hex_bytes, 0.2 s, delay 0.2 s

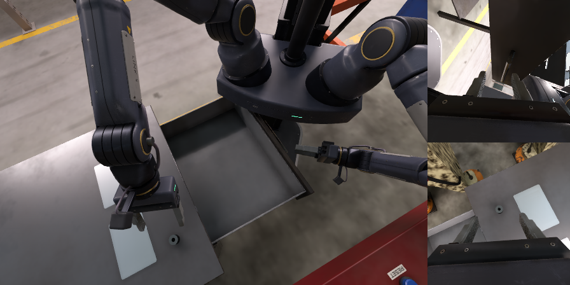R -153 475 17, 6 87 -50, -99 0 -11, 81. L 276 721 282, -93 22 30, -26 -96 -13, 50. Camera 761, -6 91 41, 100 7 0

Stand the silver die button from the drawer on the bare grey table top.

done
